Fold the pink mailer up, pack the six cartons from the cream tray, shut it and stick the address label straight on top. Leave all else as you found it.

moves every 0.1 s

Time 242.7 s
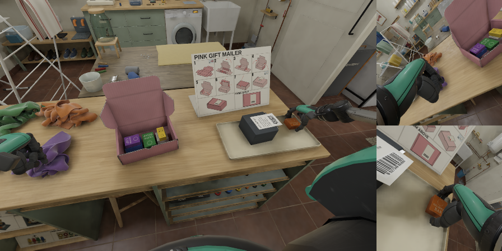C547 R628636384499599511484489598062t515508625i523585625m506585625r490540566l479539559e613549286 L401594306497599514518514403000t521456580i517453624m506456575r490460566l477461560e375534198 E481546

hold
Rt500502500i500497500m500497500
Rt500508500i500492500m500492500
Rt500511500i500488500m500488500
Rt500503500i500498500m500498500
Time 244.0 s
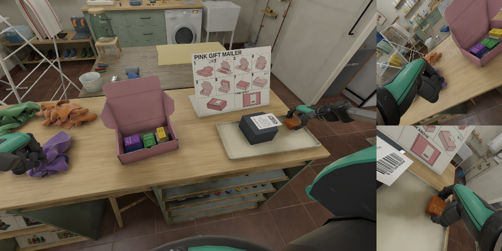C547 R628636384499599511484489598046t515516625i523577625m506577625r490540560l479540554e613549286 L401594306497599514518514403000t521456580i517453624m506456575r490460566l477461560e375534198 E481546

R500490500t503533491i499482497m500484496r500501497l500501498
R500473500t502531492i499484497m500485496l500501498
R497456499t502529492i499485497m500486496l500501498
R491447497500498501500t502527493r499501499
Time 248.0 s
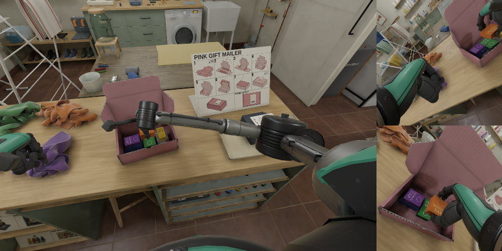C547 R460615353496599510467489594046t516516624i523577625m506577625r490543556l478542551e555574311 L401594306497599514518514403000t521456580i517453624m506456575r490460566l477461560e375534198 E481546

hold
R496511510
R493522517
R494532515
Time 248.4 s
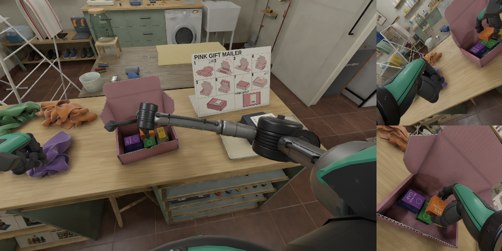C547 R458620357496599510467489594046t516516624i523577625m506577625r490543556l478542551e553574311 L401594306497599514518514403000t521456580i517453624m506456575r490460566l477461560e375534198 E481546

R497533507500499500500
R499528501
R500518500
R500508500
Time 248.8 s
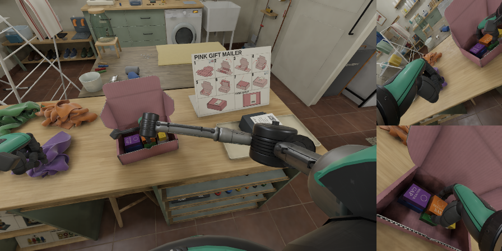C547 R458630358496599510466489593046t516516624i523577625m506577625r490543556l478542551e551578309 L401594306497599514518514403000t521456580i517453624m506456575r490460566l477461560e375534198 E481546

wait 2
Rt501524495i499488498m500489497
Rt500508499i500496499m500496499
Rt500499500i500501500m500501500
Rt500499500i500501500m500501500
Rt500498500i500502500m500502500
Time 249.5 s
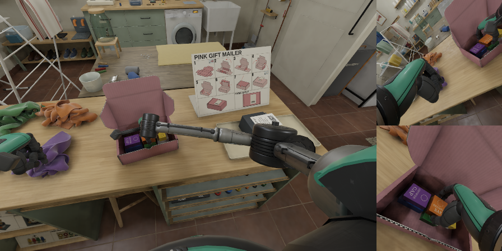C547 R458631358496599510466489594051t515513624i523579625m506579625r490543556l478542551e551578309 L401594306497599514518514403000t521456580i517453624m506456575r490460566l477461560e375534198 E481546

Rt500498500i500502500m500502500
Rt500494500i500505500m500505500r500499501l500499501
Ri500506500m500506500r500499502
R500500500t500497500i500504500m500504500r500498506l501498505
Rr500499504l501499503
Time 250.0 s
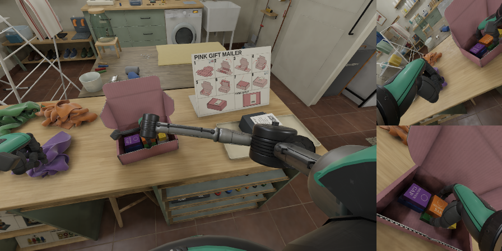C547 R458631358496599510466489594062t515508624i523585625m506585625r490541558l478541553e551578308 L401594306497599514518514403000t521456580i517453624m506456575r490460566l477461560e375534198 E481546

Rl501499506
Rr500498503
Rr500498503l500499504
Rt500501500r500499503l500500502
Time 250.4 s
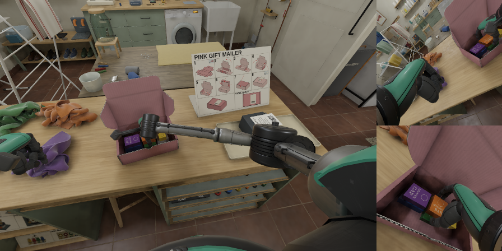C547 R458631358496599510466489594062t515508624i523585625m506585625r490539563l479539559e551578308 L401594306497599514518514403000t521456580i517453624m506456575r490460566l477461560e375534198 E481546

Rm501500500
Rr500501501
Rr500501501 Lt500500502i499496501
Rr500501501 Lt499501514i498482504m500499511
Lt497517537i500463505m499491532
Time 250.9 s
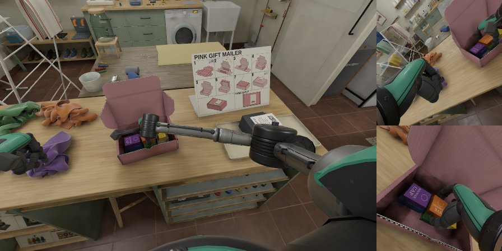C547 R458631358496599510466489594061t515509624i523585625m507585625r490540565l478539560e551578308 L401594306497599514518514403000t521456589i516445626m506457581r490460566l477461560e375534198 E481546

Rr500500501 Lt495545541i504451501m499463547l501500500
Lt495554526i506461498m501441537
Lt497538508i506475496m501454518
Lt499519499i504487497m501472502
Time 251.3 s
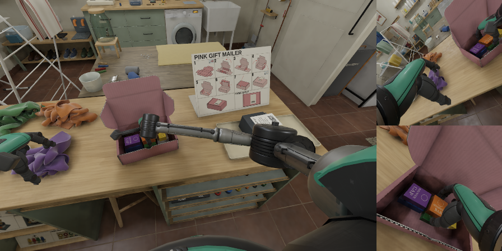C547 R458631358496599510466489594061t515509624i523585625m507585625r490540566l478539560e551578308 L401594306497599514518514403093t515508624i522399626m506402626r490460566l478461560e375534198 E481546

Lm500489500
hold
R500496500 L502500501t500494501i500504501m500504500
R501479499e503491507 L513502508500498498500t500488501i500510501m500511499
